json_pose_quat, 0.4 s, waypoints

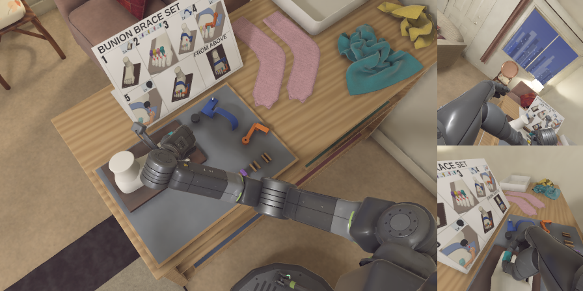R 609 -274 106, 53 -20 -82, -38 -93 -2, 8, tips 15 31 124, 15 62 126, 6 45 63, -10 43 56, -22 42 51. L 527 227 376, 11 -97 -21, -99 -12 2, 96, tips 15 12 123, 21 -106 124, 4 -106 125, -13 -107 122, -28 -104 102. Base. Camera 277 48 1019, 20 -36 -91, -87 -49 0
{"right": {"position": [0.609, -0.274, 0.106], "rotation": [0.047, 0.936, -0.186, 0.295], "gripper": 0.008, "thumb": [0.015, 0.031, 0.124], "index": [0.015, 0.062, 0.126], "middle": [0.006, 0.045, 0.063], "ring": [-0.010, 0.043, 0.056], "little": [-0.022, 0.042, 0.051]}, "left": {"position": [0.527, 0.227, 0.376], "rotation": [0.423, 0.584, -0.514, 0.465], "gripper": 0.096, "thumb": [0.015, 0.012, 0.123], "index": [0.021, -0.106, 0.124], "middle": [0.004, -0.106, 0.125], "ring": [-0.013, -0.107, 0.122], "little": [-0.028, -0.104, 0.102]}, "base": [0.000, 0.000, 0.000]}

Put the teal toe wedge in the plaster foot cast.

{"right": {"position": [0.613, -0.273, 0.095], "rotation": [0.048, 0.933, -0.199, 0.295], "gripper": 0.000, "thumb": [0.016, 0.045, 0.120], "index": [0.018, 0.048, 0.121], "middle": [0.006, 0.044, 0.063], "little": [-0.021, 0.041, 0.052]}, "left": {"position": [0.527, 0.227, 0.377], "rotation": [0.422, 0.584, -0.514, 0.465]}}
